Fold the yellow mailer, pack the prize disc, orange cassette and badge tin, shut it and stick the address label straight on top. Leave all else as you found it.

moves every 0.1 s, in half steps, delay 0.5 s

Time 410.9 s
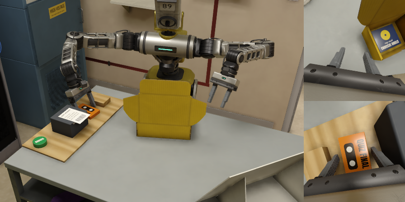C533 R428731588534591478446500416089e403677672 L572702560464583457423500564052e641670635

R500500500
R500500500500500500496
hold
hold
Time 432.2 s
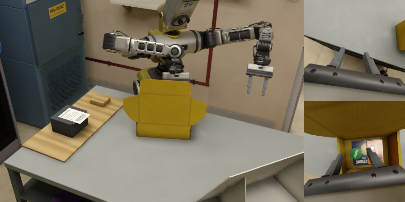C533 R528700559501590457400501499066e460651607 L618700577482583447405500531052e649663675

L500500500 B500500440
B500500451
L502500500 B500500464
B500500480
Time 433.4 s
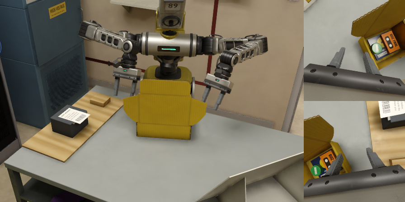C533 R474700570485590460408501538066e429651642 L564700552463583458425500566052e630663630

R501500474490440500497
R501500476490440500500
R501500476490438500496
R500500478490438500500
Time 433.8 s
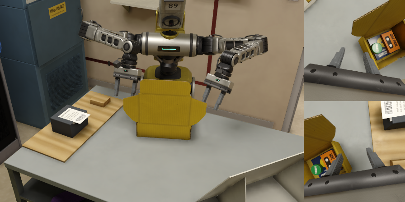C533 R474700569488590458405502531063e428652642 L564700552463583458425500566052e630663630

R503500476490442500500 L497500495500502500500
R510500463492456498500e508516483 L485500474500510500500
R517500446496472499500 L469502451498518502500
R523502437498478500500 L461502441498522502500
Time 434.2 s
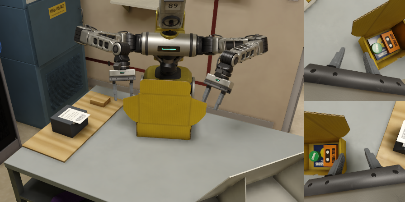C533 R474700563511586450402502481052e420661645 L564700552463583458425500566052e630663630

R526502444498480498500 L462500445498522502500
R529500467 L461498470
R530500492498502500500 L466500497500498500500
R518498510498514502500 L485498513500486500500
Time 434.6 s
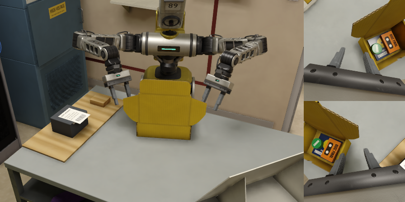C533 R475700558529583452415500448052e419665643 L562700550462583459427500568052e628663628

R503498517498524502481 L502498519498478500481
R501500525498530500500 L505498524498470500500
R512500529498534500486 L494500529498466502476
R521500529496534499500 L483500531496464501500
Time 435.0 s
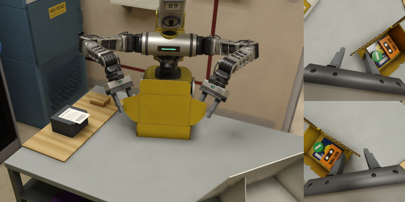C533 R482700546536582456422501437052e429666634 L553700539456582464436500577052e616665619

R523502525494534499493 L484502529494464501494
R524504523490534500500e513468507 L482502527491466502500e493464515
R522504521488536500494 L483504525489466504495
R523506519486534499496 L483506521485466505500
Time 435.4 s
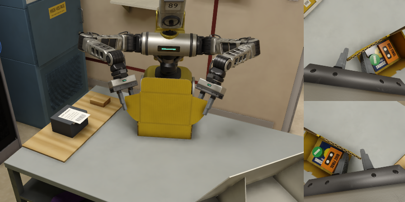C533 R482700551526582449411499454021e426662638 L554700543464582455423501564020e620661623

R518508514484532499495 L486508518485468505495
R520508512482530498500 L484508517482470507500
R520508512480530498500 L482510517480470506500
R512512511478530498500 L489512514478470508500
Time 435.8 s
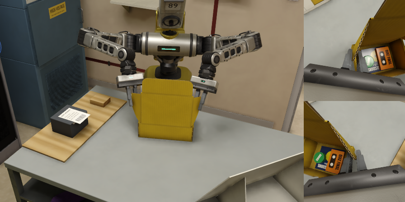C533 R486701555514579440403498475013e427658639 L550701549474579445410502544013e620655626

R510514510474526497500 L491514513476474509500
R504516509471516500500 L496518509472484508500e482504488
R500518510467508503500 L500520508468492506500
R500522510465504503500e511514484 L504522511465496503500
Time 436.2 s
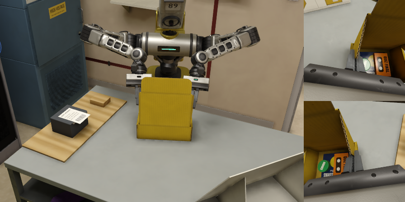C533 R491702559500571429400498498002e432654638 L546702553485571431403502522002e616650626

R500522510464502505500 L504524511464498505500
R500520510464502505500 L504522511464498505500
R500518512467502503520 L504520511467498503500
R500510508479502502500 L503512507479498504500
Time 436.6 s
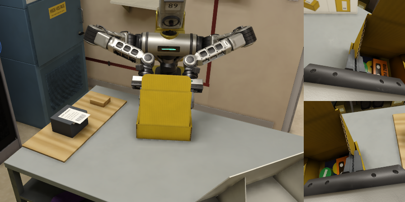C533 R494705561489556418401502515001e436654634 L544705556494556417400498505002e611650624

L500504502491500502500
L500500500
R501502506504500501500
R501502537525496499500e483474521
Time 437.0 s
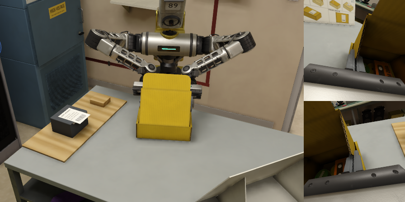C533 R494710564487529405401504515004e439661629 L544710559494529404400496505002e609659619

R504500572547492499500e467454540
R508492579559492500503e468450547
R515484566562494498507e479454543
R524468544562498494500 Le496494501
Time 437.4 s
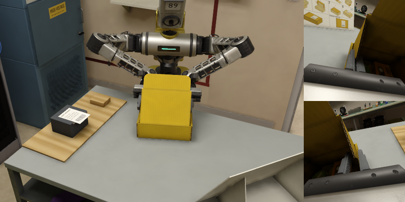C533 R494711565486523404401505515021e440662628 L545711559494523403400496505002e609660618

R533454527558500494504
R548438516546498493500
R559430512532498494503
R564426507519500498500
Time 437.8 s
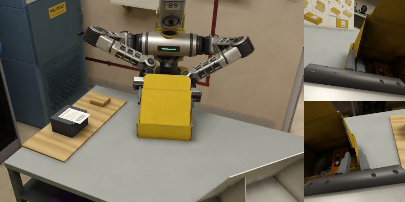C533 R495710579490554417401500512028e434652637 L545711559494523403400496505002e609660618

R565424503510500500504
R566424499508500500500
R564426497506500499500
R565430483
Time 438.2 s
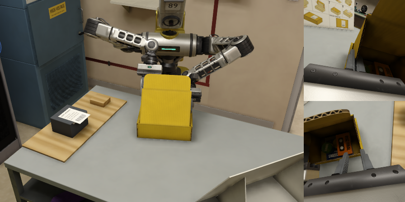C533 R503699584494582443401500510035e440645639 L545711559494523403400496505002e608659618

R559438469
R537464477
R512488492
hold
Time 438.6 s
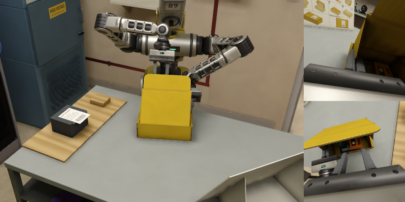C533 R516684585495586450401500510039e451640637 L545711559494523403400496505002e608659618

hold
R501510486
R501520474
R501526476498500500500
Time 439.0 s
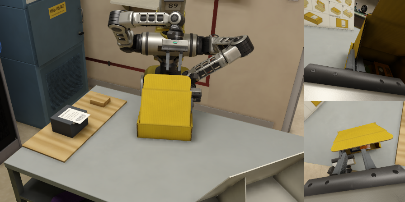C533 R528672581495587451400499510039e466637636 L545711559494523403400496505002e608659618

R500526488
R501526504494500501500
R500532512494502501500 L498496502498500502520
R498526508496502501500
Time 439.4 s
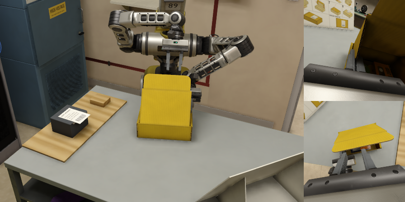C533 R528672580495587451400500510039e466637636 L545711559494523403400496505002e608659618

hold
L500500500
L503500505504502499500
L511504537530504494500
